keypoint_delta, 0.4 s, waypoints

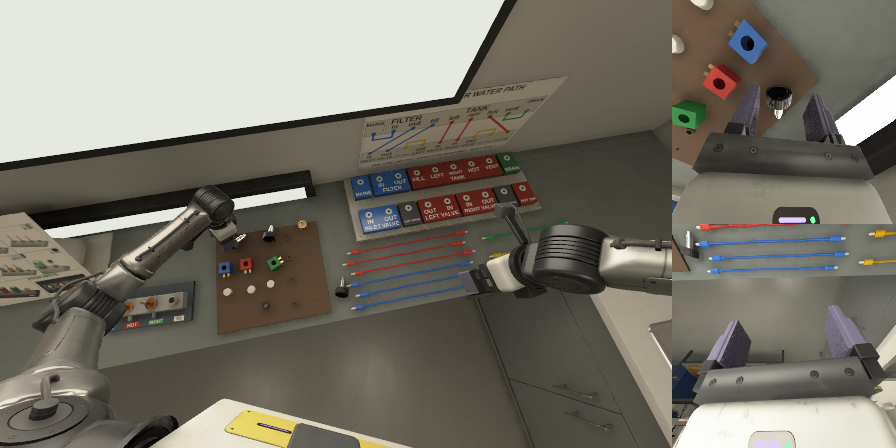R 307 506 93, -4 100 8, 94 1 33, 94. L -350 741 240, -24 94 -24, -70 0 72, 55. Base. Head 12 69. Camera 837, 0 93 36, 100 0 0

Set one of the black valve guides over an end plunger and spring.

R500500500 L512512516500498485513499499 B500500500
